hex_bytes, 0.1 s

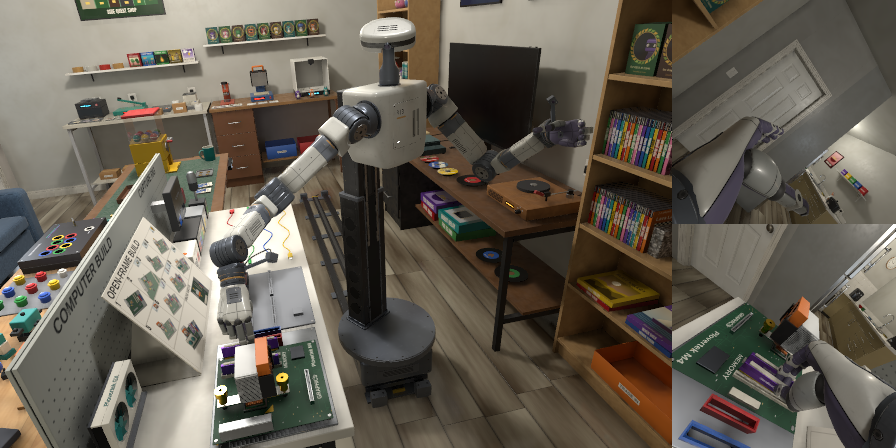R -260 669 779, 3 99 -11, 20 -12 -97, 0, tips 15 39 124, 23 55 125, 6 54 125, -10 43 56, -22 42 51. L 586 308 1143, -73 -17 -66, -68 19 71, 96, tips 15 12 123, 21 -106 124, 4 -106 125, -13 -107 122, -28 -104 102. Base. Camera 740, -3 43 90, 100 8 0

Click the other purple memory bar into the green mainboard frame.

800800800800800800FFF800800800800800800800800800800800800800800800800800800800800800000800800800800800800800800800800800800800800800800800800
